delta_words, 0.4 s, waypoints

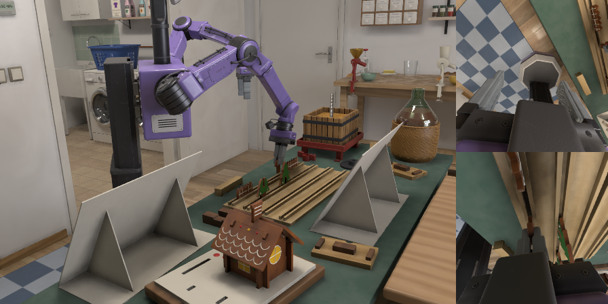R 178 541 1616, -20 94 -27, 79 -1 -61, 8. L 58 316 1880, 0 100 -1, 19 -1 -98, 94. Camera 625, -1 29 96, 100 4 0

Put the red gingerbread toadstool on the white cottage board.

R left 15 up 74 near 48 tipleft 1 open 1 L left 1 near 1
